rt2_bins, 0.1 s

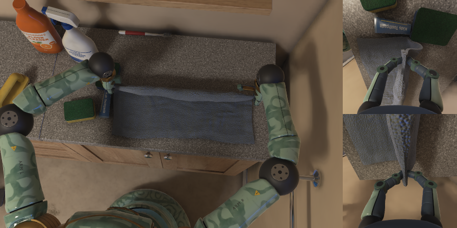R 481 -348 101, 0 0 -100, 100 1 0, 0, tips 0 4 94, 0 14 94. L 475 84 100, 0 0 -100, 100 1 0, 0, tips 0 15 95, 0 4 95. Camera 127 -135 1062, 28 3 -96, 10 -100 -1

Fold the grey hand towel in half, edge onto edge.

0 117 126 122 128 128 128 255 128 128 128 128 128 128 117 126 122 128 128 128 255 128 128 128 128 128 128
